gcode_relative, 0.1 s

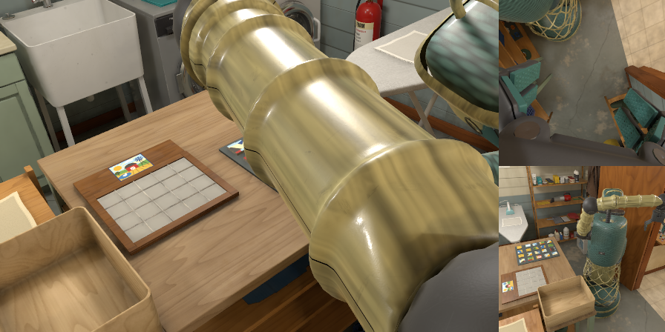R 241 369 421, 0 0 -100, 0 100 0, 112. Base. Camera 313 447 794, 9 -80 -59, -100 -5 -8

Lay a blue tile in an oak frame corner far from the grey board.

M100 (base) -0.3 0.0 -2.9
